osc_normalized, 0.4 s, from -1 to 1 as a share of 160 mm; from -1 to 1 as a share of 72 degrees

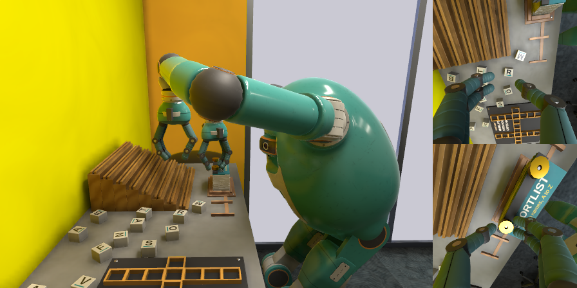R 329 -20 99, 0 0 -100, -90 -43 1, 28, tips 0 -23 145, 12 22 147, -12 22 146. L 445 131 182, 0 0 -100, -98 22 1, 35, tips 0 26 146, 12 -26 147, -12 -26 147. Base. Camera 378 946 414, -5 -97 -24, -100 6 -1

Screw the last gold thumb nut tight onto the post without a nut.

[0.000, 0.000, -0.007, 0.000, 0.000, -0.027, 0.71, 0.000, 0.023, 0.000, 0.000, -0.029, 0.001, 0.000, -0.026, 0.000, 0.000, 0.000, 0.000, 0.000, 0.000, 0.000, 0.45, 0.000, 0.000, 0.000, 0.000, 0.000, 0.000, 0.000, 0.000, 0.000, 0.000, 0.000, 0.000]
